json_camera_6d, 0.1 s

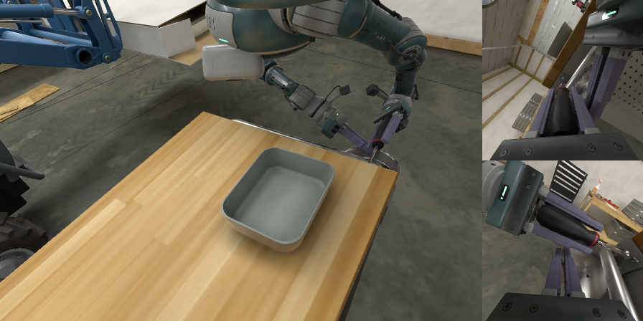R 339 -26 747, 74 64 -18, -50 35 -79, 5. L 331 -44 692, -56 63 -54, -40 37 84, 32. Camera 1395, -14 -71 -69
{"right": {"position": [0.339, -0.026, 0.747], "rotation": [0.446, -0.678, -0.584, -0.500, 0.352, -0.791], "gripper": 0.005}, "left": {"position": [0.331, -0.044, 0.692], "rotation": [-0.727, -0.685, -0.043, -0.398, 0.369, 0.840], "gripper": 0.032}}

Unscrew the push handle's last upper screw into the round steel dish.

{"right": {"position": [0.339, -0.026, 0.747], "rotation": [0.447, -0.681, -0.581, -0.501, 0.348, -0.793], "gripper": 0.000}, "left": {"position": [0.336, -0.049, 0.697], "rotation": [-0.750, -0.662, 0.016, -0.346, 0.412, 0.843], "gripper": 0.000}}
